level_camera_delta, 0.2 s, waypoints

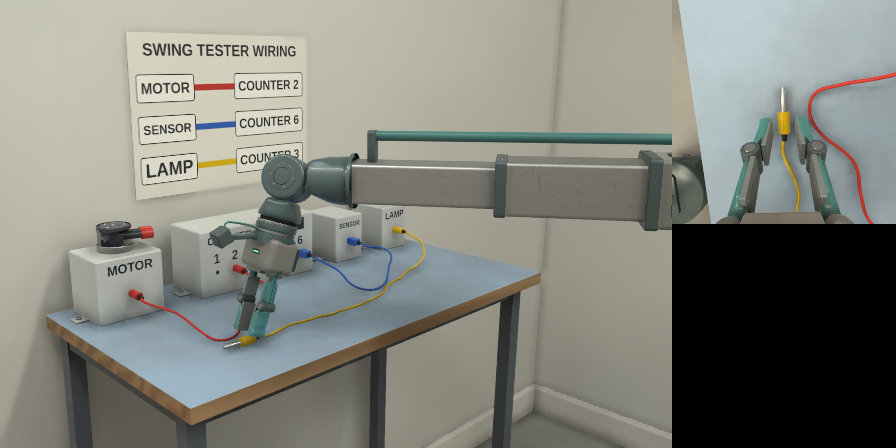R -129 394 1004, -25 94 -23, -67 0 74, 25. Base. Camera 426, 0 23 97, 100 0 0

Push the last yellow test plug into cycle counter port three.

R499512500501501500499 B500500500
